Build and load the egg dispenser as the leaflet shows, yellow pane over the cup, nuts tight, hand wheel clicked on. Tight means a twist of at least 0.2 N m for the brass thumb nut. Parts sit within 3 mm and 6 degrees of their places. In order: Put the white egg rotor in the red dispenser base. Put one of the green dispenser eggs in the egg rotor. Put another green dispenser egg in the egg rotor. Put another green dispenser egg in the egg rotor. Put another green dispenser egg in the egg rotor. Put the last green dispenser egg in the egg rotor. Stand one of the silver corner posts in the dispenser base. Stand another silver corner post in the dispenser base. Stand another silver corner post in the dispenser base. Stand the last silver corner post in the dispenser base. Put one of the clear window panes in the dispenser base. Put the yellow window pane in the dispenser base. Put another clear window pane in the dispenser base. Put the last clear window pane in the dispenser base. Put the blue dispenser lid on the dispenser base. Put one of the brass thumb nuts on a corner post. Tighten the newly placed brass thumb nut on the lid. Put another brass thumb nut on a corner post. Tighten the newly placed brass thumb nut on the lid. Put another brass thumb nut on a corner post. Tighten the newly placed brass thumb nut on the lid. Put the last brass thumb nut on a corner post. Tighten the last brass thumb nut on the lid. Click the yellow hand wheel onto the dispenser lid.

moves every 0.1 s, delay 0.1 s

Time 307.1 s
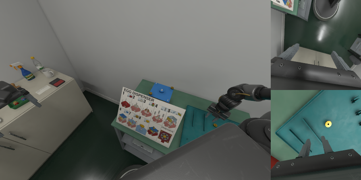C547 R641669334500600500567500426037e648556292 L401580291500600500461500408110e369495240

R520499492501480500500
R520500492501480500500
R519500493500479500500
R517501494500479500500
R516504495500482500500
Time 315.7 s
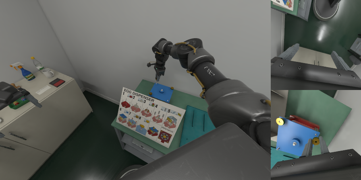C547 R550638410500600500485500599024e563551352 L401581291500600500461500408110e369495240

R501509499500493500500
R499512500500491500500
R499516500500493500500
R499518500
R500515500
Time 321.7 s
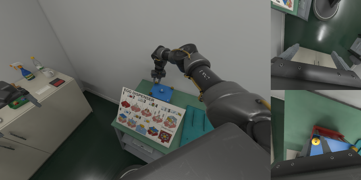C547 R549648410500600500599500514032e562557352 L401580291500600500461500408110e369495240

R500500500500438501500e502500500
R500499500500438500500e500500500
R500500500500438500500e498501500
R500500500500438500500e499501500
R500500500500439500500
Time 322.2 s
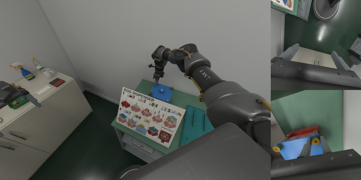C547 R550648410500600500537500593032e562557352 L401580291500600500461500408110e369495240

R500500499500442500486e501497501
R500499499500461500500
hold
hold
hold
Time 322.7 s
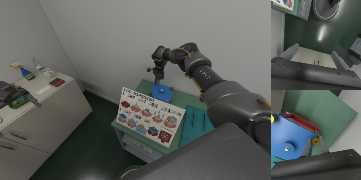C547 R549648410500600500474500597024e562556352 L401580291500600500461500408110e369495240

hold
R500500500500500500493
R500500500500500500504
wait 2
R500500500500523500500
R500500500500546500500
R500500500500561500500
R500500500500562500500
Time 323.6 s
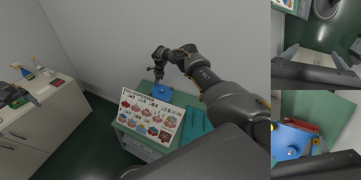C547 R549648410500600500502500600024e562557352 L401580291500600500461500408110e369495240

R500500500500562500500
R500500500500562500500e495507499
R500500500500562500500e499502499
R500500500500562500500e500500500
R501500500500562500500e500500500
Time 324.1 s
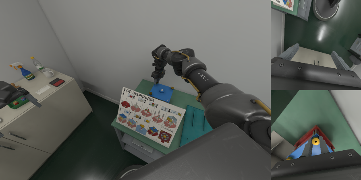C547 R550648410500600500587500549024e559561352 L401580291500600500461500408110e369495240

R501500500500561500500e500501500
R501500500500562500500e500501500
R501500500500563500500e500501500
R501500500500562499500e498499500
R501500500500562499500
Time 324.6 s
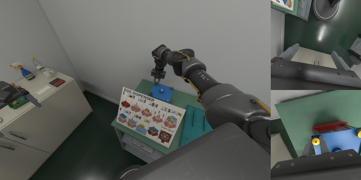C547 R550648410500600500586500449024e559562352 L401580291500600500461500408110e369495240

R501500500500562500500e499501500
R501500500500562500500e500500500
R501500500500562500500e502498500
R501500500500562500500e499500501
R501500500500562500500e500499501
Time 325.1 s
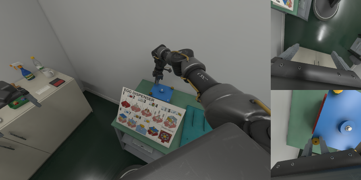C547 R550648410500600500499500400024e559562352 L401580291500600500461500408110e369495240

R501500500500562500500e499501500
R501500500500562500500e499501500
R501500500500562500500e499501500
R501500500500562500500e500500500
R501500500500562500500e499501500
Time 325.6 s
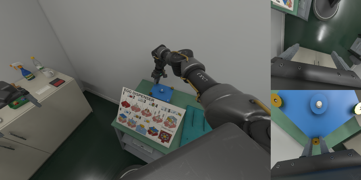C547 R550649410500600500418500442024e558562352 L401580291500600500461500408110e369495240

R501499500500562500500e498501500
R500499500500558500510e494504499
R500499500500538500507
R500500499500512500500
R500500499500479500500
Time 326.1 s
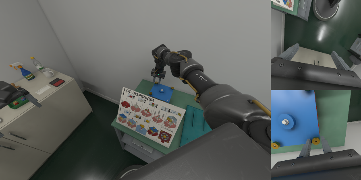C547 R550648410500600500409500542034e556563351 L401580291500600500461500408110e369495240

R500500500500455500500
R500499500500442500500e511488502
R500500499500438500500
R500500499500438500500
R500500500499438500500
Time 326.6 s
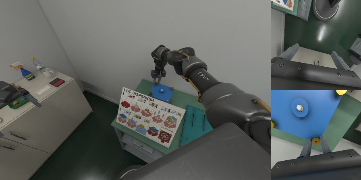C547 R550649410500600500403500475031e560560352 L401581291500600500461500408110e369495240

R500499500500439500500e501496500
R500500500500439500500
R500500500500439500500e502499500
R501500500500438500500e501501500
R500499500500438500500
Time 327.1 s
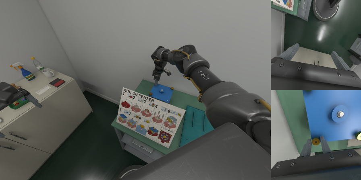C547 R550649410500600500473500404031e561557352 L401581291500600500461500408110e369495240

R500499500500438500500e501499500
R500500500500439500500e500501500
R500500500500439500500e501502500
R500500500500438500500e501499500
R500500500500438500500e501500499
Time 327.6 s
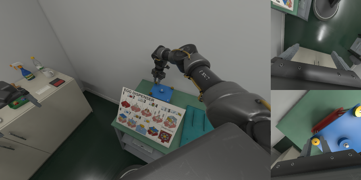C547 R550648410500600500569500428031e562557352 L401580291500600500461500408110e369495240

R500499500500438500500e501499500
R500500500500439500500e500500500
R500500500500438500500e500500501
R500500500500438500500e501500499
R500500500500438500500e501500500
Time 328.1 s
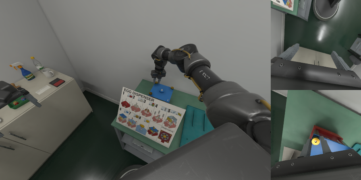C547 R549648410500600500597500524031e562557352 L401580291500600500461500408110e369495240

R500500500500438500500e501500499
R500500499500438500500e501500501
R500500499500439500500e501500501
R500500500499438500500
R500500500499442500487e498496499
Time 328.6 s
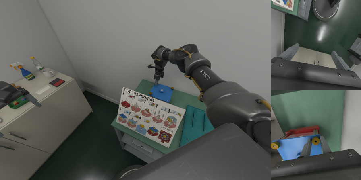C547 R550649410500600501528499596031e562557352 L401580291500600500461500408110e369495240

R499499500500462500500
hold
R501499500500497500500
hold
R500499500500500500492
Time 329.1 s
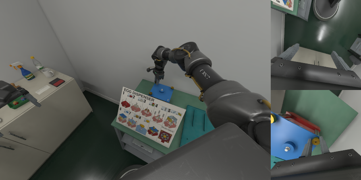C547 R549648410500600500474500597025e562555352 L401580291500600500461500408110e369495240

hold
hold
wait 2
R500499500500523500500
R500499500500547500500
R500499500500561500500
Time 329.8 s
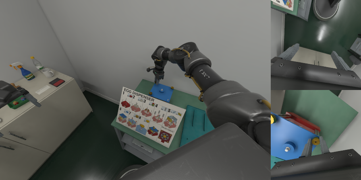C547 R549648410500600500482500598025e562555352 L401580291500600500461500408110e369495240

R500499500501561500500
R500499500501562500500
R501499500500562500500
R501499500500561500500e495504499
R501499500500562500500
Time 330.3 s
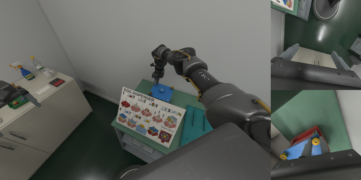C547 R549648410500600500576500565025e559561352 L401580291500600500461500408110e369495240

R500499500501561500500e503500500
R500499500500562500500e502498500
R500499500500561500500e502497500
R501499500500561500500e500499501
R501499500500562499500e498499500
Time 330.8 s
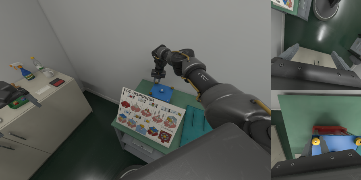C547 R549648410500600500595500467025e559561352 L401580291500600500461500408110e369495240

R501499500500562499500
R501499500500562499500e497499500
R501499500500562500500
R501499500500561500500e501498500
R501499500500561500500e501498500
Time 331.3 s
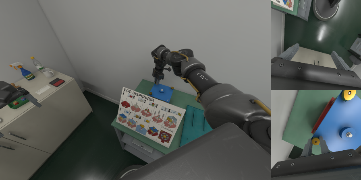C547 R549649410500600500519500402025e558562352 L401580291500600500461500408110e369495240

R501499500500561500500e502498500
R501499500500562500500e499501500
R501499500500562500500e500500501
R501499500500562500500e500500500
R500499500500562500500e499500500
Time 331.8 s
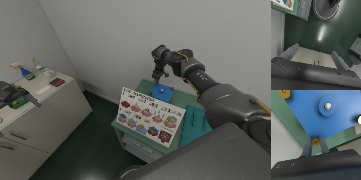C547 R550649410500600500425500434025e558562352 L401580291500600500461500408110e369495240

R500499500500561500500e499500500
R500499500500562500500e499500501
R501499500500558500510e501500500
R501499500500538500506
R501499500500513500500
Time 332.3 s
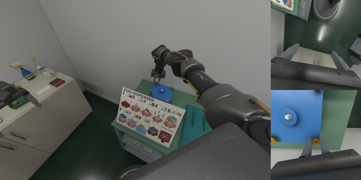C547 R549649410500600500405500531025e558562352 L401580291500600500461500408110e369495240

R500500499500479500500
R500500499500454500500
R500499500500441500500e509487501
R499499500500439500500
R500500499500439500500
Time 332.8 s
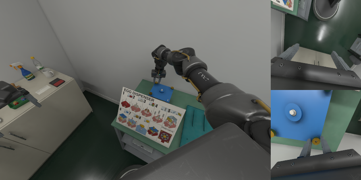C547 R550648410500600500400500506031e560560352 L401580291500600500461500408110e369495240

R500500499500438500500e502497500
R501500500500438500500
R500500500500439500500e499502500
R500500500500439500500e499502501
R500500500500438500500
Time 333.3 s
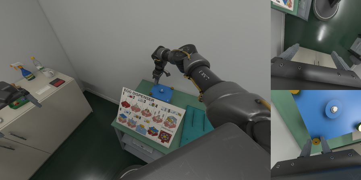C547 R550649410500600500453500412031e561557352 L401581291500600500461500408110e369495240

R500499500500438500500e500499499
R500499500500438500500e500499500
R500500500500439500500e500501499
R500500500500438500500e501500499
R500500500500438500500e501500499
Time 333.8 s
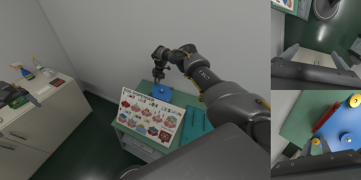C547 R550648410500600500553500415031e561557352 L401580291500600500461500408110e369495240

R500500500500438500500e501500499
R500499500500439500500e501499499
R500500500500439500500e501500499
R500500500500438500500e501500499
R500500500500438500500e501500499
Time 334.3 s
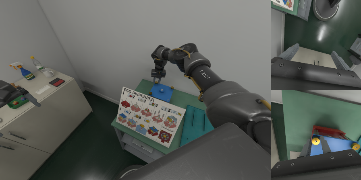C547 R549648410500600500600500503031e562556352 L401580291500600500461500408110e369495240

R500500500500438500500e500500499
R501500499500439501500e502500501
R500500499500438500500e501500500
R500500500500439500500
R499500500500439500500e499499500
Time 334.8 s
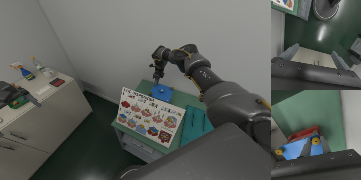C547 R550649410500600500547500588031e562557352 L401581291500600500461500408110e369495240

R500499500500442500486
R500500499500462500500
R500499500500484500500
hold
hold
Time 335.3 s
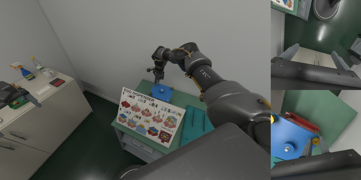C547 R549649410500600500474500597025e562555352 L401581291500600500461500408110e369495240

hold
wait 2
R500500500500523500500
R500500500500546500500
R500500500500561500500
R500500500500562500500
